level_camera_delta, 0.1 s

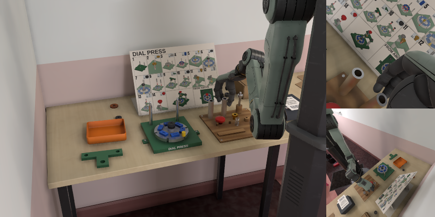R 265 720 1424, 0 100 0, -52 0 85, 34, tips 19 29 149, 31 83 150, 8 83 150, -13 49 79. Base. Camera 1588, -1 47 88, 100 1 0

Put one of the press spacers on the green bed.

R500501500500500500491t500507500i500495500m500495500r500500500 B500500500
